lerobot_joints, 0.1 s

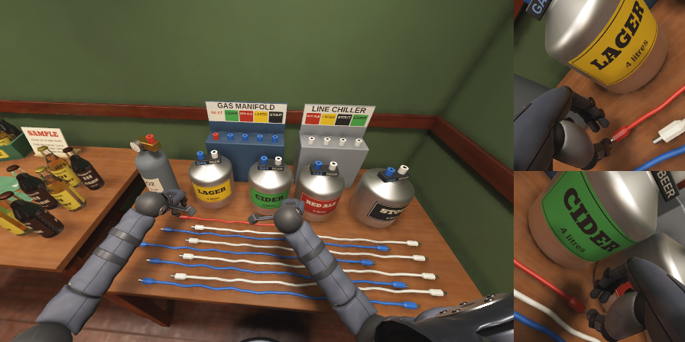R joints 4 12 -18 116 -23 -91 32, 477 -247 74, -1 -25 -97, 93 -36 8, 14, tips 15 33 123, 23 62 124, 6 64 124, -10 41 65, -21 39 59. L joints 35 23 -41 88 19 -65 15, 627 142 75, 11 14 -98, -93 36 -5, 14, tips 15 -33 123, 23 -62 125, 6 -64 124, -10 -40 65, -21 -39 59. Torso joints 703. Base. Camera 131 -23 680, 71 -20 -68, -27 -96 0
{"right_j1.pos": 4.2, "right_j2.pos": 12.0, "right_j3.pos": -18.5, "right_j4.pos": 116.2, "right_j5.pos": -23.3, "right_j6.pos": -91.0, "right_j7.pos": 31.9, "right_grip.pos": 15, "right_thumb_x.pos": 15.5, "right_thumb_y.pos": 33.4, "right_thumb_z.pos": 122.5, "right_index_x.pos": 23.3, "right_index_y.pos": 61.6, "right_index_z.pos": 124.0, "right_middle_x.pos": 6.0, "right_middle_y.pos": 63.6, "right_middle_z.pos": 123.7, "right_ring_x.pos": -9.7, "right_ring_y.pos": 40.7, "right_ring_z.pos": 65.3, "right_little_x.pos": -21.0, "right_little_y.pos": 38.9, "right_little_z.pos": 58.7, "left_j1.pos": 35.1, "left_j2.pos": 22.7, "left_j3.pos": -40.9, "left_j4.pos": 87.9, "left_j5.pos": 19.2, "left_j6.pos": -65.1, "left_j7.pos": 15.0, "left_grip.pos": 15, "left_thumb_x.pos": 15.4, "left_thumb_y.pos": -33.2, "left_thumb_z.pos": 123.1, "left_index_x.pos": 23.4, "left_index_y.pos": -61.7, "left_index_z.pos": 124.5, "left_middle_x.pos": 6.0, "left_middle_y.pos": -63.6, "left_middle_z.pos": 124.3, "left_ring_x.pos": -9.7, "left_ring_y.pos": -40.2, "left_ring_z.pos": 65.0, "left_little_x.pos": -21.0, "left_little_y.pos": -39.2, "left_little_z.pos": 58.7, "t1.pos": 702.6, "forward.pos": 0.0, "left.pos": 0.0, "turn_left.pos": 0.0}

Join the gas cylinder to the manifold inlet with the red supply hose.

{"right_j1.pos": 4.1, "right_j2.pos": 12.0, "right_j3.pos": -18.4, "right_j4.pos": 116.0, "right_j5.pos": -23.3, "right_j6.pos": -90.7, "right_j7.pos": 32.0, "right_grip.pos": 22, "right_thumb_x.pos": 14.6, "right_thumb_y.pos": 28.0, "right_thumb_z.pos": 124.3, "right_index_x.pos": 23.2, "right_index_y.pos": 66.0, "right_index_z.pos": 125.0, "right_middle_x.pos": 6.0, "right_middle_y.pos": 65.5, "right_middle_z.pos": 125.5, "right_ring_x.pos": -9.7, "right_ring_y.pos": 40.6, "right_ring_z.pos": 66.1, "right_little_x.pos": -21.0, "right_little_y.pos": 39.2, "right_little_z.pos": 59.4, "left_j1.pos": 34.9, "left_j2.pos": 22.6, "left_j3.pos": -41.0, "left_j4.pos": 87.3, "left_j5.pos": 18.8, "left_j6.pos": -64.2, "left_j7.pos": 15.0, "left_grip.pos": 22, "left_thumb_x.pos": 14.6, "left_thumb_y.pos": -28.0, "left_thumb_z.pos": 124.5, "left_index_x.pos": 23.3, "left_index_y.pos": -66.1, "left_index_z.pos": 125.3, "left_middle_x.pos": 6.0, "left_middle_y.pos": -65.7, "left_middle_z.pos": 125.5, "left_ring_x.pos": -9.8, "left_ring_y.pos": -40.2, "left_ring_z.pos": 65.2, "left_little_x.pos": -21.2, "left_little_y.pos": -39.2, "left_little_z.pos": 59.5, "t1.pos": 702.6, "forward.pos": 0.0, "left.pos": 0.0, "turn_left.pos": 0.0}
